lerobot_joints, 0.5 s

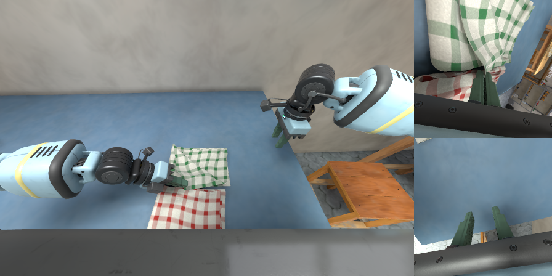R joints 111 51 -84 110 -92 92 -31, 482 -246 926, 0 1 -100, 100 -1 0, 34. L joints 101 56 -104 130 77 -31 73, 357 80 846, 4 -71 -70, 2 -70 71, 2. Torso joints 408. Base. Head 0 52. Camera 188 0 1307, 62 0 -78, 0 -100 0
{"right_j1.pos": 111.3, "right_j2.pos": 51.3, "right_j3.pos": -84.5, "right_j4.pos": 109.5, "right_j5.pos": -92.3, "right_j6.pos": 92.0, "right_j7.pos": -31.2, "right_grip.pos": 31, "left_j1.pos": 101.3, "left_j2.pos": 56.1, "left_j3.pos": -104.0, "left_j4.pos": 130.5, "left_j5.pos": 77.4, "left_j6.pos": -31.3, "left_j7.pos": 73.3, "left_grip.pos": 2, "t1.pos": 408.1, "forward.pos": 0.0, "left.pos": 0.0, "turn_left.pos": 0.0, "pan.pos": -0.1, "tilt.pos": 51.7}

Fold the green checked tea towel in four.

{"right_j1.pos": 111.4, "right_j2.pos": 51.3, "right_j3.pos": -84.4, "right_j4.pos": 109.6, "right_j5.pos": -92.3, "right_j6.pos": 92.1, "right_j7.pos": -31.2, "right_grip.pos": 31, "left_j1.pos": 108.8, "left_j2.pos": 46.7, "left_j3.pos": -99.1, "left_j4.pos": 134.4, "left_j5.pos": 66.2, "left_j6.pos": -51.9, "left_j7.pos": 107.6, "left_grip.pos": 0, "t1.pos": 407.4, "forward.pos": 0.0, "left.pos": -0.1, "turn_left.pos": 0.0, "pan.pos": -0.2, "tilt.pos": 51.6}
